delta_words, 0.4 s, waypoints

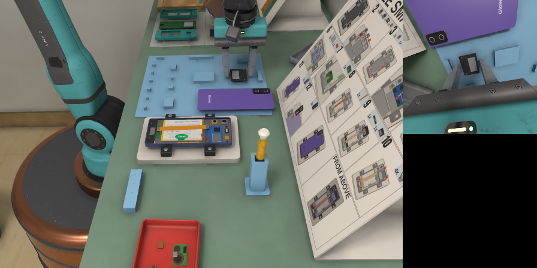R 70 479 767, 0 100 0, -100 0 1, 45. Camera 1364, -2 66 75, 100 3 0

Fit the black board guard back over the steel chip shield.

R down 3
